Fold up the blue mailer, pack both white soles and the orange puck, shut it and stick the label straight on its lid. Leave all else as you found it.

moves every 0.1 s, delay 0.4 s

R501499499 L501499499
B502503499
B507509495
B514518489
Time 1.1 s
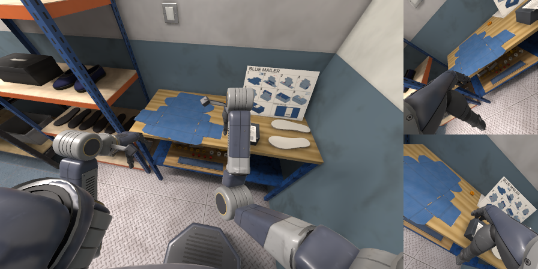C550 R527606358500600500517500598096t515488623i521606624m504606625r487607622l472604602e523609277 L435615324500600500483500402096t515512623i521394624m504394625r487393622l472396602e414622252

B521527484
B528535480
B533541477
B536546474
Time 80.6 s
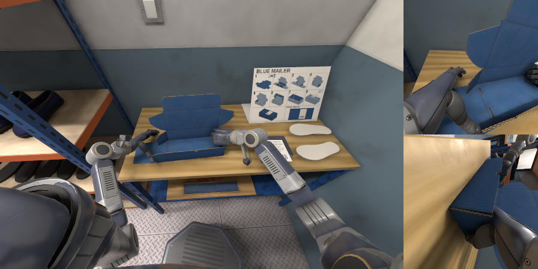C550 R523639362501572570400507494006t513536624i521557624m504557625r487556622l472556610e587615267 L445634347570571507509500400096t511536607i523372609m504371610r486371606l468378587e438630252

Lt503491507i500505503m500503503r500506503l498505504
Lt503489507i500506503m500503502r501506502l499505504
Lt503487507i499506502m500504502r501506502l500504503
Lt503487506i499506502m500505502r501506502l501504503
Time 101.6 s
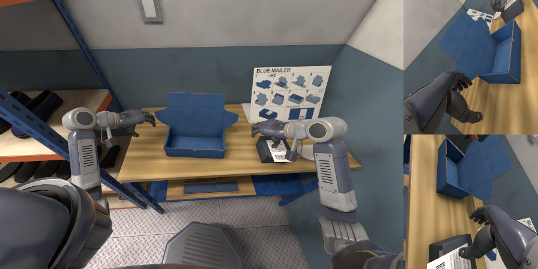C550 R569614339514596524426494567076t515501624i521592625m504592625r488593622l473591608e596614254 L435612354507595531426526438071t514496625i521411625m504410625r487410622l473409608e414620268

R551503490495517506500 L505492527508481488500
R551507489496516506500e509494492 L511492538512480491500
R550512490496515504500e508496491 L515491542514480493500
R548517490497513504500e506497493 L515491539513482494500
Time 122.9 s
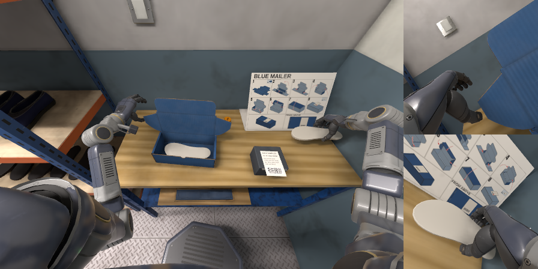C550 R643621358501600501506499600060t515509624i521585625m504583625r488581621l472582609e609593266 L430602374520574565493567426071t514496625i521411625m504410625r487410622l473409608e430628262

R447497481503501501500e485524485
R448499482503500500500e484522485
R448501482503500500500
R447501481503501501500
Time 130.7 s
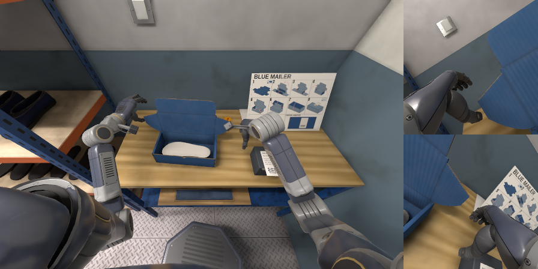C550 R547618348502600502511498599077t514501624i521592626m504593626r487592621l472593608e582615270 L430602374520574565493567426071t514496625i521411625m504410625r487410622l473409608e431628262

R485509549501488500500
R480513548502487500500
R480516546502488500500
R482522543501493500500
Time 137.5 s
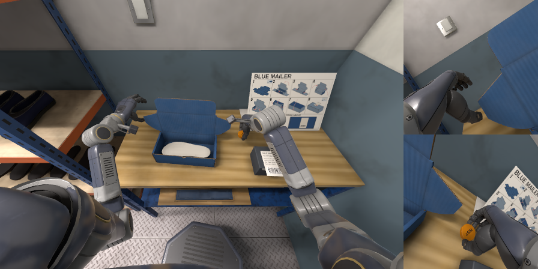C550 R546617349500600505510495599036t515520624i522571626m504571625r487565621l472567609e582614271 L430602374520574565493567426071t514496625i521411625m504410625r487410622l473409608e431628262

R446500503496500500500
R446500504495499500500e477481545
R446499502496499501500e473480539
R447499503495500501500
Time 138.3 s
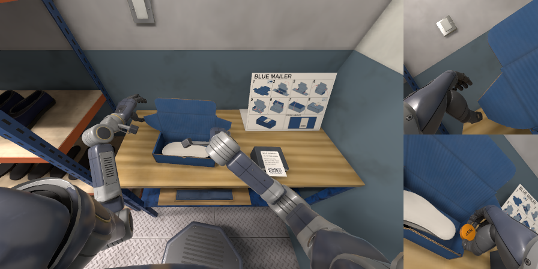C550 R510617334501599513510487599036t515520624i522571626m504571625r487565621l472567609e566615278 L431602374520574565493567426071t514496625i521411625m504410625r487410622l473409608e431628262

R502500499500500501500
hold
hold
hold
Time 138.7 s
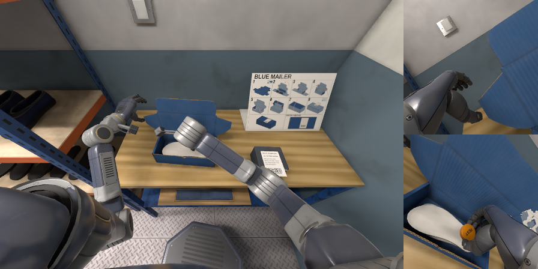C550 R491618338500600500510500600036t515520624i522571626m504571625r487565621l472567609e552607288 L431602374520574565493567426071t514496625i521411625m504410625r487410622l473409608e432628262

R500499499
R500499499 L500499499
R500499501 L499499500 B498500499
R498499504501499500500 L498499502500499500500 B496499497
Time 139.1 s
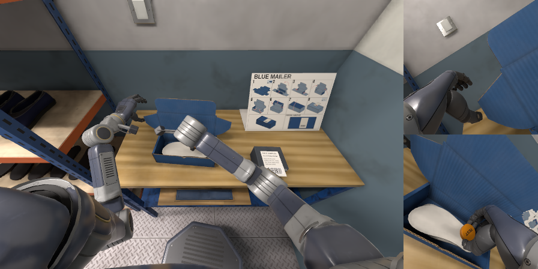C550 R490618338500600499510501599036t515520624i522571626m504571625r487565621l472567609e551607288 L431602374520574565493567426071t514496625i521411625m504410625r487410622l473409608e431628262

R497499505 L496499503 B493498496
R496499506500499500500t503519496i498487497 L495498504500499500500 B492498495
R495499508500499500500 L493498506 B490498493
R494499511500498500500 L492499508501498500500 B488497492
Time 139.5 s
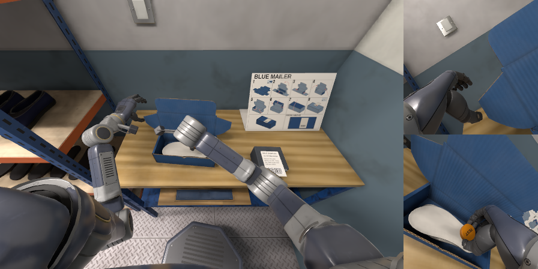C550 R490618338500600499510501599036t515520624i522571626m504571625r487565621l472567609e551606288 L430602374520574565493567426071t514496625i521411625m504410625r487410622l473409608e431628262

R493500512 L491499508 B487497492
R492499512501498500500 L491498507500498501500 B487497491
R492499513501498500500 L490499509500498501500 B486497490
R492499514500498501500t500519496i500486497 L489500510500498500500 B485497490
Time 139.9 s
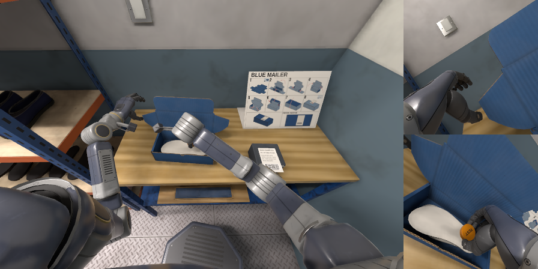C550 R488618342500600500508500600036t516520624i520571626m504570625r487565621l472567609e550605290 L428602377519574565494567426071t514496625i521411625m504410625r487410622l473409608e429627264

R491499513500498501500 L489499509500498500500 B485497490
R491499512500498500500 L489498508500498500500 B485496490
R492499512501498500500 L490499508500498500500 B485496491
R492499512 L491499508501498500500 B486497492
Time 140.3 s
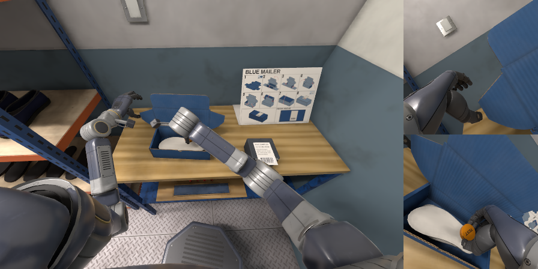C550 R484618348500600500505500600036t516520624i520571626m504570625r487565621l472567609e547602292 L423602381517574565496567426071t514496625i521411625m504410625r487410622l473409608e426626267

R493499511500499500500 L491499507501498500500 B488498492
R493499510500498500500e496490506 L491499506500498500500 B489498492
R494500508 L493499506 B491498494
R497499506 L496499504 B493498495
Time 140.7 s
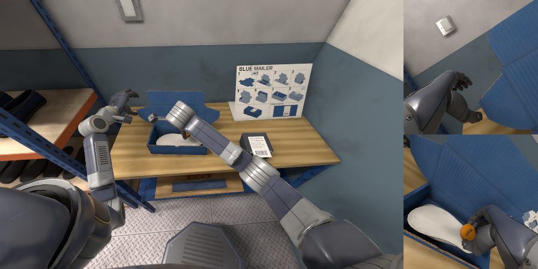C550 R480618354500600500502500600036t515520624i520571626m504570625r487565621l472567609e544598294 L418602386515574566499566425071t514496625i521411625m504410625r487410622l473409608e423624270

R497499504 L497498502500499500500 B494498496
R499499502 L498499501
hold
hold
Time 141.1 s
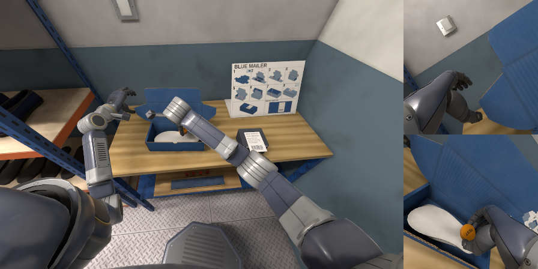C550 R477618359500600500500500600036t515520624i520571626m504570625r487565621l472567609e542594296 L414602389514574566501567425071t514496625i521411625m504410625r487410622l473409608e422622272

R500500500500499500500
hold
hold
R501503501
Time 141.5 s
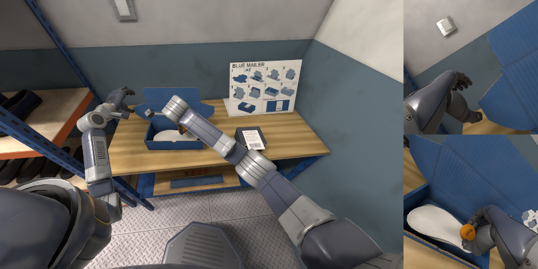C550 R476618361500600500500500600036t515520624i520571626m504570625r487565621l472567609e540593297 L413602390513574566501567426071t514496625i521411625m504410625r487410622l473409608e421622273

R501509504
R500520503
R501528500
R501524498
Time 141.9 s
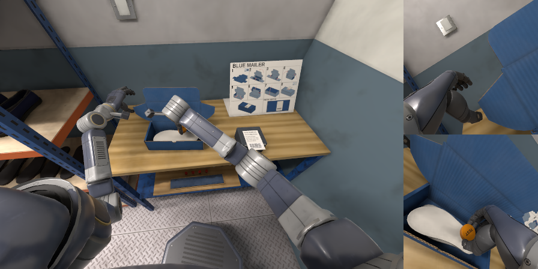C550 R476618361500600500499500600036t515520624i520571626m504570625r487565621l472567609e541593296 L413602390513574566501567425071t514496625i521411625m504410625r487410622l473409608e421622273

R501514498
hold
R501501499t500519496
hold
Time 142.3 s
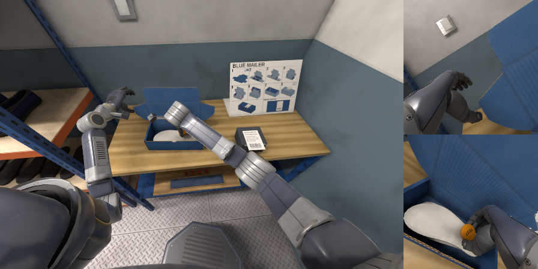C550 R476626362500600500499500600036t515520624i520571626m504570625r487565621l472567609e541596295 L413602390513574566501567425071t514496625i521411625m504410625r487410622l473409608e421622273

R501499499
Rt500515497i500490498m501496499
Rt500505499i500497499m500498499
Rt500499500i500501500m500501500r500501500l500501500
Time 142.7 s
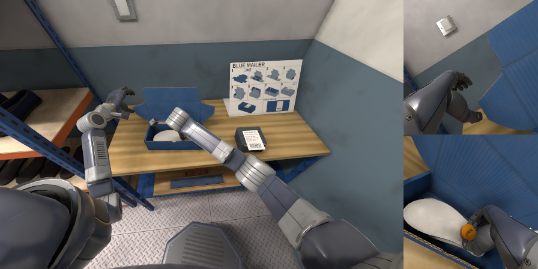C550 R476630362500600500499500600036t515520624i520571626m504570625r487565621l472567609e541598294 L413602390513574566501567425071t514496625i521411625m504410625r487410622l473409608e421622273

R501498499t501498500i500502500m500502500r500503500l500503500
Rt501497500i500503500m500503500r500504500l500504500
Rt500496500i500504500m500504500r500505500l500505500
Rt500490500i500512500m500511500r500517500l500518500
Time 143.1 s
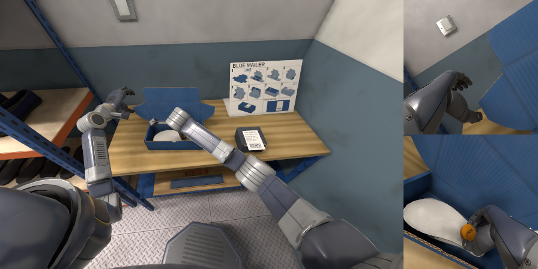C550 R476630362500600500499500600037t514519624i521572626m504571625r487565621l472567609e541598294 L413602390513574566501567425071t514496625i521411625m504410625r487410622l473409608e421622273

Rt500483500i500519499m500519500r500518501l499523498
Rt500477499i500523499m500524500r500523500l499524494
Rt500483500i500514500m500518500r500517499l500515494
Rm500513500r500514499
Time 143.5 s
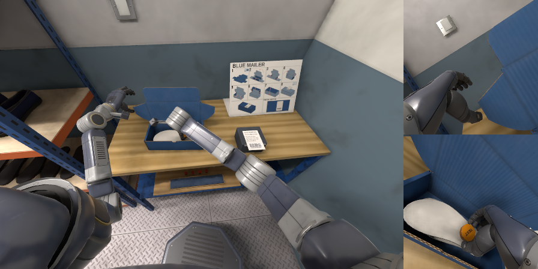C550 R476630362500600500499500600045t515515624i521576626m504575625r487571622l472573610e541598294 L413602390513574566501567425071t514496625i521411625m504410625r487410622l473409608e421622273

Ri500503500m500509499l501502499
Rt501494499m500507499r500504500l501501500
R500497499t501493498m500507498
R500492498t501492498
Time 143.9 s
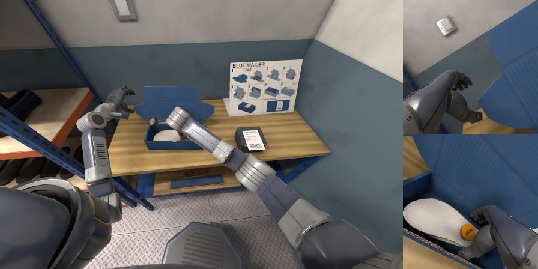C550 R476630362500600500499500600088t515496625i521600625m504599626r487597622l471600604e541598294 L413602390513574566501567425071t514496625i521411625m504410625r487410622l473409608e421622273

R501476496501500500500t501491497
R503461494503500500500t500490497
R505455492507500500500t500490497
R507455491510500500500t499491497e509493506
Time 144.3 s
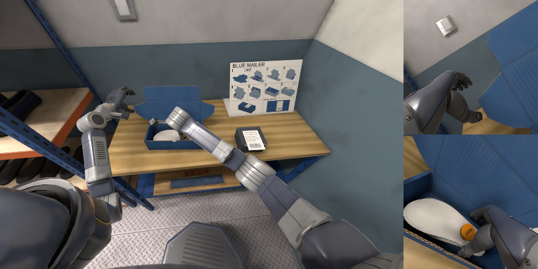C550 R476629362500600500499500600091t515496625i521603625m504602626r487602622l473601604e541598294 L413602390513574566501567425071t514496625i521411625m504410625r487410622l473409608e421622273

R507458490515500500500t499500500m500501500e512497504
R505460489520500500500t499504502m500496501e512501501
R504461488522500500500t500505502m500495501
R505461487523500500500
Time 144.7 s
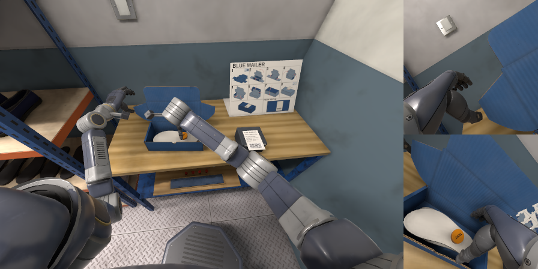C550 R477613360500600508499492600096t516487623i521602625m504607624r487603622l473600604e542595296 L413602390513574566501567425071t514496625i521411625m504410625r487410622l473409608e421622273

R505462487523500500500
R504463492521500500500
R502470513517500500500
R501480534513500500500e507490506
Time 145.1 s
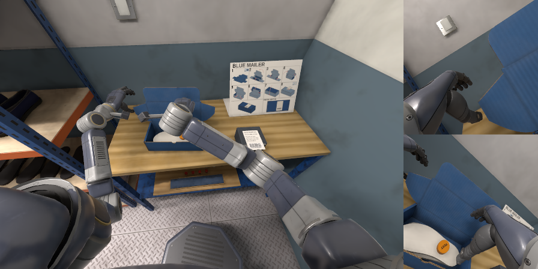C550 R479595356500593538499462593096t515490624i521602625m504603625r487603622l473600604e547595297 L413602390513574566501567425071t514496625i521411625m504410625r487410622l473409608e421622273

R501495544510500500500e507491505
R501506541508500501500
R501517519506499501500
R501524495505499500500
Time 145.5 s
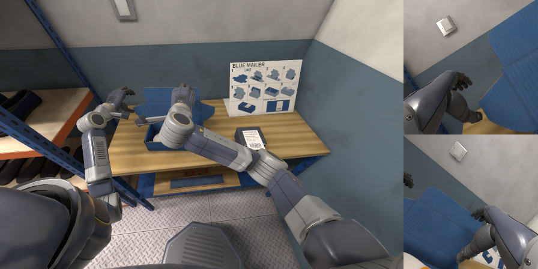C550 R480580360500578563499437578096t515491624i521602625m504602625r487603622l473600604e549594298 L413602390513574566501567425071t514496625i521411625m504410625r487410622l473409608e421622273

R501524483507500500500
R501522480508500500500i500497501
R501525478508500500500i500492503
R501529477508501500500i500488504l499501500e508519486
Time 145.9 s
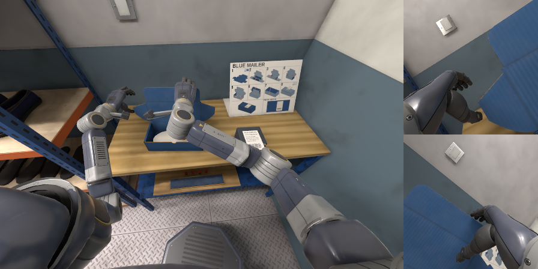C550 R480584373499570571499429570096t515491624i521603625m504602625r487603622l473600604e552594297 L413603390513574566501567425071t514496625i521411625m504410625r487410622l473409608e421622272

R501536476508501500500i500484505r501495501e508519484
R501542476507501500500i500481506r501493502
R502546480506501500500i500477508m500496501r501490503l499497502
R502539486507500500500i500481506r500493502
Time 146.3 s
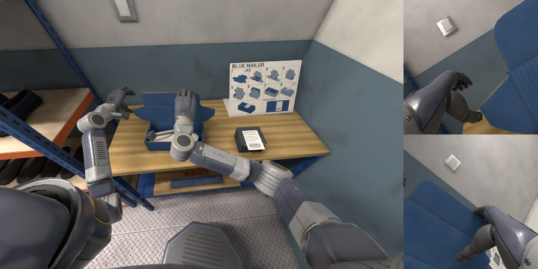C550 R480589364499557582499418557096t515491624i521614621m504603625r487607620l473602603e555602293 L412602391513574566501567426071t514496625i521411625m504410625r487410622l473409608e421622274

R501526495508500500500i500488503m500499500r499500500l500499501
R501520506507500500500
R501516515506500499500i500489502r500502500
R501513519505501499500l500501499
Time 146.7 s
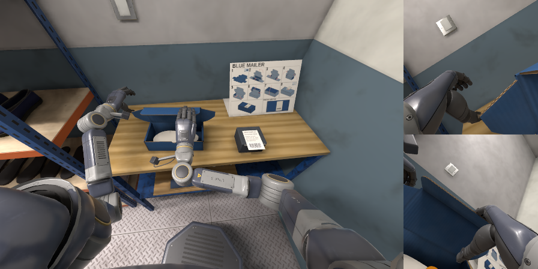C550 R480603354499544590500410544096t515491624i521601626m504602625r488601622l471602604e559610285 L413603391513574566501566425071t514496625i521411625m504410625r487410622l473409608e421622273

R501509513
hold
R501504501498500500500m500498500
hold
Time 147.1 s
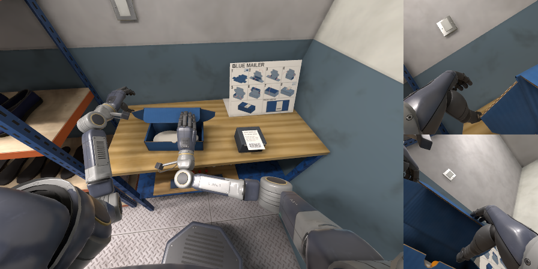C550 R480609357499531595500405531096t515491624i521602626m504603625r487602622l472600605e558612283 L412602391513574566501567426071t514496625i521411625m504410625r487410622l473409608e421622274

Ri500489502m500497500
R503500501497500499500t500505500i500494501m500498500r500497500l500495502
R508481500491501500500t500513500i500499500m500499500r500489500l500494503e511496503
R517461498486501500500i500501500e518494504
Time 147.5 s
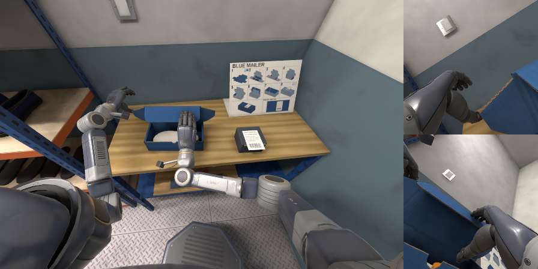C550 R480609359499529596500404529096t515491624i521601626m504603625r488603622l473598606e557611284 L413602391513574566501567425071t514496625i521411625m504410625r487410622l473409608e421622273

R532458499483500500500t500501501i500497501m500497501r500500499l499504498e527496500
R545468500482500500500t500504501i500491501m500492501r500499500l499500500e533498495
R552481503483500500500t500506500i500489500m500491500e535498491
R552492509484499500500t500509500r500498500e534497489
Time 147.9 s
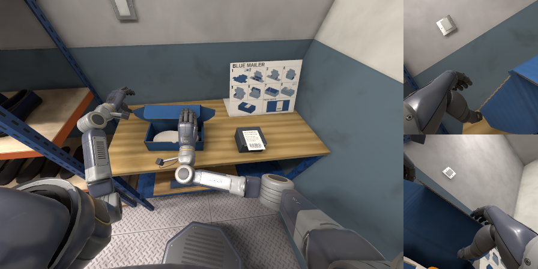C550 R482604359499537593500407537086t515500625i521600625m504602625r488597622l473592608e559610284 L413603390513574566501567425071t514496625i521411625m504410625r487410622l473409608e421622273

R543504524488498502500t500499499i500501499m500496500r500495500e530495491
R534512537493496504500t500498499i500502499m500499500e525493494
R531516543494495505500t500507499i500496500m500497500e522491497
R528516545494495505500t500499500i500497500e517488501
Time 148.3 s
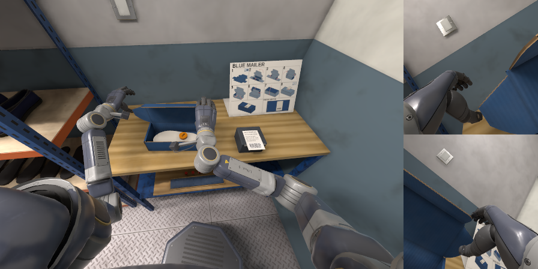C550 R501593360499560580500420560071t515506625i521591626m504594625r488594622l472592608e572609282 L413602390513574566501567425071t514496625i521411625m504410625r487410622l473409608e421622273

R520511547496496504500e507484511
R512507545498497503500e499483517
R504503527
R501500508
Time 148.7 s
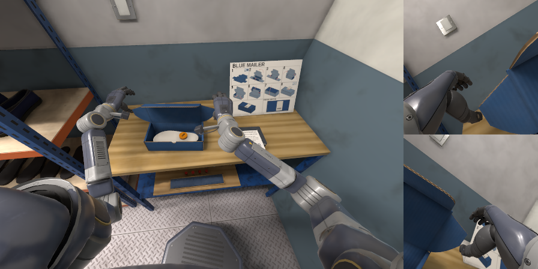C550 R516599376490569572500428570065t515510624i521589625m504590625r488590622l472592608e584606279 L412602390513574566501567425071t514496625i521411625m504410625r487410622l473409608e421622273

hold
R500500499
hold
R499500499 L502499499
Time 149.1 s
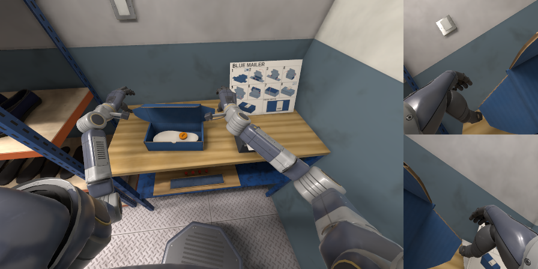C550 R520601391485571569499430572069t515505625i521589625m504589625r488590622l472592608e586600284 L412602390513574566501567425071t514496625i521411625m504410625r487410622l473409608e421622272

R495500496 L509499498500501500500
R490501493500501500500 L515499496
R491501489 L513499491501501501500
R493501485 L509499486
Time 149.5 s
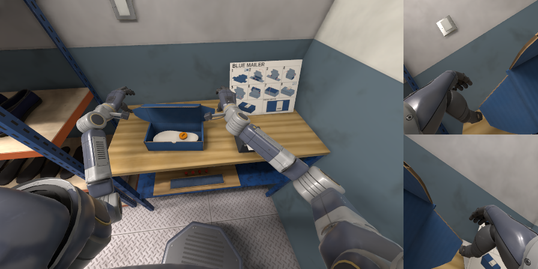C550 R520601391485571569499430572069t515505625i521589625m504589625r488590622l472592608e585600284 L412602390513574566501567425071t514496625i521411625m504410625r487410622l473409608e421622273

R496501483 L507501483
R495501482499499500500t501499500e503504495 L507501482t502500499
R492502482499498501500e503502496 L510501482501503498500t504500499
R489502483498496501500e502502496 L513500483503507497500
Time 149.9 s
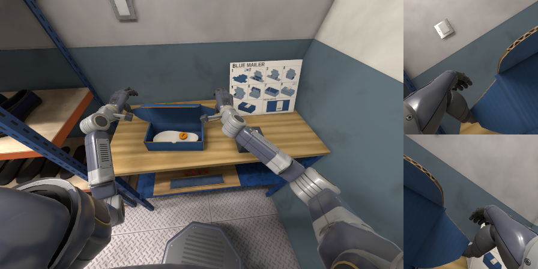C550 R517602388486571569500430572069t515505625i521589625m504589625r488590622l472592608e583602284 L417602388514573566500567426070t514496625i521411625m504410625r487410622l473409608e423623271

R484499483497493502500t505499500e503499499 L518497483505513495500t505500500
R480496485496491503500t506499500 L521493483507519492500t505500501
R478492489495490503500t506499500 L520487484508521491500t505500501
R477489492495489503500t505500500 L518482486508521491500
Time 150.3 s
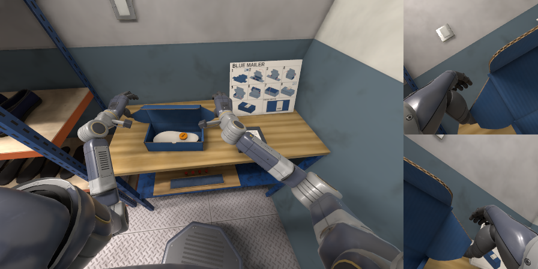C550 R515603381485572568499431572069t511505624i521589625m504589625r488590622l472592608e584604281 L420603380517572567498568427070t512495624i521411625m504410625r487410622l473409608e427626266

R478492493495489503500 L518487488508522491500t502500500
R481497494495490502500t503501500 L518495490507521491500t502499500
R488499496497494502500 L512498494504513494500
hold
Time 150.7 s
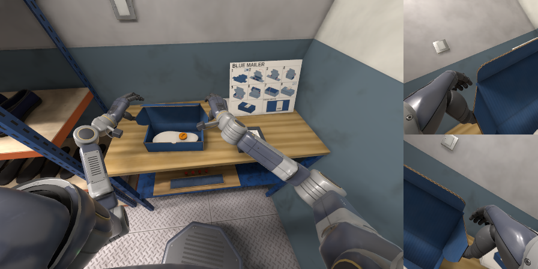C550 R506601375473575560491436576071t515503624i521589625m504589625r488590622l472592608e586601282 L429598374543562566487576437071t516496624i521411625m504410625r487410622l473409608e427627263

Rt504503501 L503499498500501499500t505497501
R501498498500500500500 Lt505496501
Rt504504501
L501499500t505496500
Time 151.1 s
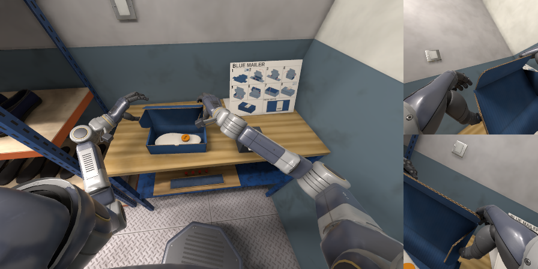C550 R499600373464578552483440578072t515502624i521589625m504589625r488590622l472592608e587596286 L435596370564552557480583448072t513498624i521411625m504410625r487410622l473409608e425625266

R501500499t503503500 Lt505496500
Rt503503500
hold
L504500496503499501500t504504501i500494500m500494500r500494500l500495498
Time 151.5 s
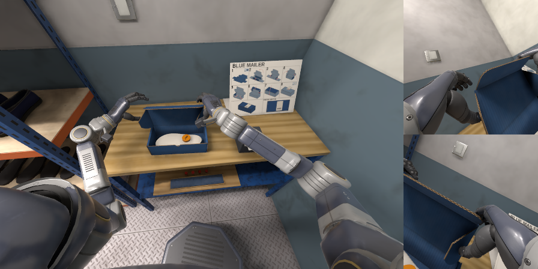C550 R498600373464578552483440578070t515504625i521589625m504589625r488590622l472592608e587596287 L435596370564551557480583448071t514497625i521411625m504410625r487410622l473409608e424625266

Rt502502500 L510503489509498506500t504509501i500491500m500491500r500491500l499493497
L515506483514498510500t504511500
L518507480517498512500t505510499
R503502495500499500500 L516508480517499510500t506507499
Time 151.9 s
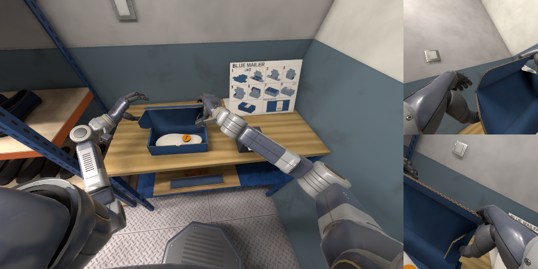C550 R499600373464578552483440578069t516505625i521589625m504589625r488590622l472592608e587596286 L435596370564551557480583448070t515495624i521410625m504410625r487410622l473408608e424625267

R509510487500497500500e513504488 L510511480517502505500
R512516482500496501500e517508482 L504513479516504501500
R508516485 L502515477514503500500t505500500
R503514489500499500500 L502516476511503500500t505499500l500498499
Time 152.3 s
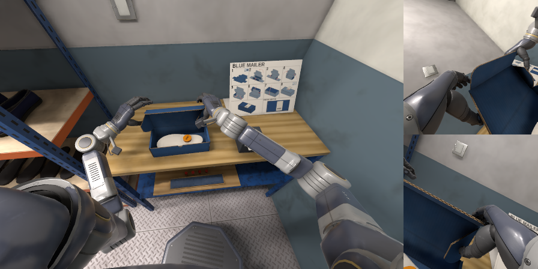C550 R499600373464578552483440578070t515504624i521589625m504589625r488590622l472592608e587596287 L440598364555546570468589467089t513505625i521402625m504402625r487401622l472404606e432628261

R501512491t501500500 L501516478508503502500t504500500m500501500r500501500
R500510494t501499500 L500515482506502504500t500493501i500506501m500502500r500506500l500503501
R500505497t500499500 L499514487505502504500t500487502i499511502m500504500
R503494499497501499500t500499500 L499514491503502504500t500485502i501515503m500504500
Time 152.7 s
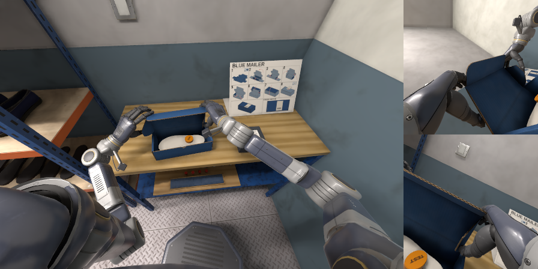C550 R502606367461577550480440577068t516506624i521589625m504589625r488590622l472592608e592599280 L442603355557530576464593490092t516508624i521400625m504402625r487401622l472403606e440630255

R509472499491503498500t500499500 L500515495t501487502i502518504
R510452499487504497500t500499500e512444532 L501515498500501501500
R505445500485505494500e503433538 Lt502493501
R491451502485506492500e485438539
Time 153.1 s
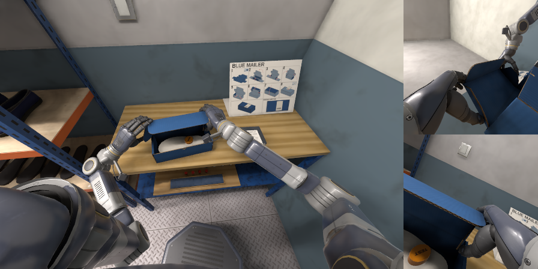C550 R502609365462578550479440577069t516506624i521590625m504589625r488590622l472592608e592602278 L442607348558525578460592501089t514500625i518391622m503401625r487407622l473409608e444631253

R469470502488505491500e462452539 L501510499
R461487501492503491500e456468531
R476496500496502495500t499500500
R494498499
